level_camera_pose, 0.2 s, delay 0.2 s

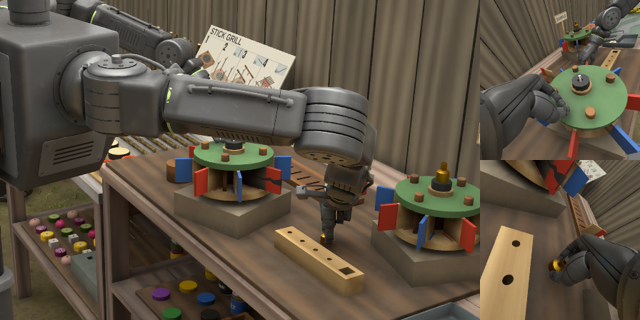R 187 679 1371, 0 100 0, -2 0 100, 11, tips 13 24 104, 13 57 105, 6 38 53, -8 35 47, -18 35 43. L -23 551 1553, 1 91 -42, -100 1 -1, 0, tips 17 -32 103, 14 -45 103, 6 -37 60, -8 -34 54, -18 -33 48. Base. Camera 705, 1 36 93, 100 -3 0
R547670593500600500498500600011t500500500i500500500m500500500r500500500l500500500 L494638638501591458400501499000t500500500i500500500m500500500r500500500l500500500 B500500500

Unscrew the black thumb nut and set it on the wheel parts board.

R547666593500600500498500600031t500484500i500516500m500499506r500499503l500499503 L494640638501591458400500499006t496506502i498492503
